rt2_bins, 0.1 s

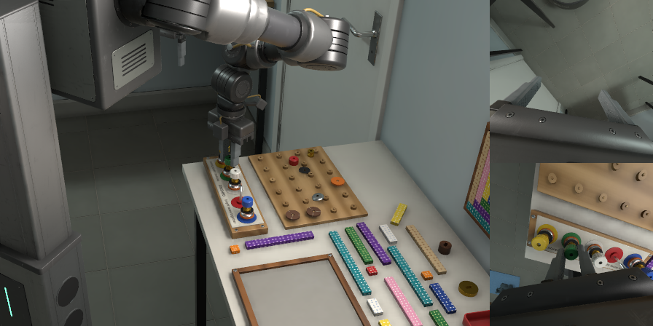R 404 -175 76, 0 0 -100, -25 -97 0, 25. L 632 172 171, 0 0 -100, 0 100 0, 110. Camera -801 -832 1010, 73 37 -57, 48 -88 3

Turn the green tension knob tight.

0 128 128 128 128 128 85 255 128 128 128 128 128 128 0
